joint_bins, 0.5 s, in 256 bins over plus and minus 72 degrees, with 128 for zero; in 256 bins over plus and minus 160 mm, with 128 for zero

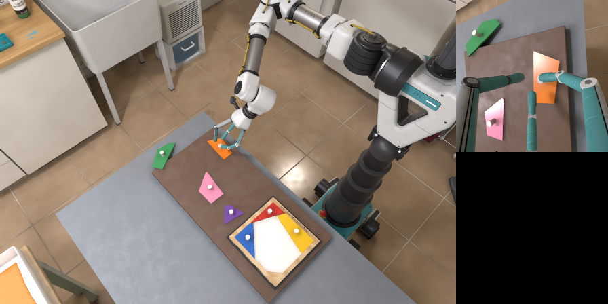R joints 98 97 -121 128 -139 66 85, 381 -488 79, 40 -32 -86, -66 54 -52, 29, tips 0 -21 200, 18 10 199, -18 11 199. Torso joints 432. Base. Camera 881 90 1233, -36 -38 -85, -73 69 0

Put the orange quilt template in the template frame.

127 126 127 127 127 127 131 42 128 128 128 128 128 128 128 128 128 128 128 128 128
